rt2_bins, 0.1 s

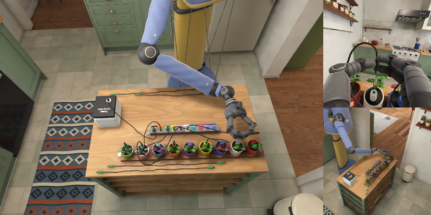R 997 -287 1083, 98 -21 0, -21 -98 4, 2, tips 0 -15 160, 15 8 161, -15 12 161. Base. Camera 1235 -768 2071, -48 15 -87, 37 93 -4

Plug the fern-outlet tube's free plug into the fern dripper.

0 127 128 117 128 127 122 255 128 128 128 128 128 128 128 128 128 128 128 128
